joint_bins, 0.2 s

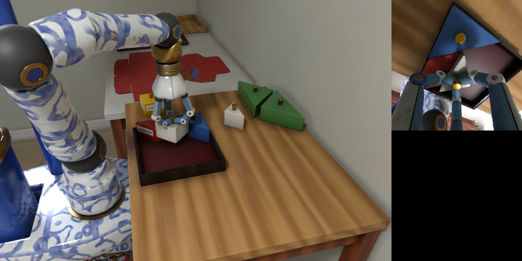R joints -75 -32 -43 127 -22 78 129, 295 44 938, -1 0 -100, 4 -100 0, 7, tips 0 -12 132, 11 6 132, -9 5 132. Torso joints 364. Base. Camera 208 -649 1384, 18 81 -56, 97 -23 -2

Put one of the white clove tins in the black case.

128 129 125 133 127 121 128 0 128 128 128 128 128 128 128 128 128 128 128 128 128
